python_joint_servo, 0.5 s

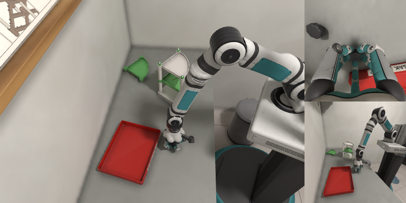R joints -28 54 108 0 18 -2, 474 225 23, 0 0 -100, 86 50 0, 27, tips 0 -21 147, 20 -6 146, 12 18 147, -13 18 147, -20 -7 146. Torso joints 706. Base. Camera 233 787 1110, 34 -54 -77, -88 -48 -5
arm.servo_j([-0.496, 0.944, 1.886, 0.001, 0.312, -0.030])
arm.gripper.move(0.027)
arm.move_thumb(0.000, -0.021, 0.147)
arm.move_index(0.020, -0.006, 0.146)
arm.move_middle(0.012, 0.018, 0.147)
arm.move_ring(-0.013, 0.018, 0.147)
arm.move_little(-0.020, -0.007, 0.146)
torso.move(0.706)
base.move(0.000, 0.000, 0.000)

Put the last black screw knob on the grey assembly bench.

arm.servo_j([-0.495, 0.898, 1.910, 0.001, 0.333, -0.031])
arm.gripper.move(0.041)
arm.move_thumb(0.000, -0.029, 0.147)
arm.move_index(0.028, -0.009, 0.146)
arm.move_middle(0.017, 0.024, 0.146)
arm.move_ring(-0.017, 0.023, 0.147)
arm.move_little(-0.027, -0.009, 0.146)
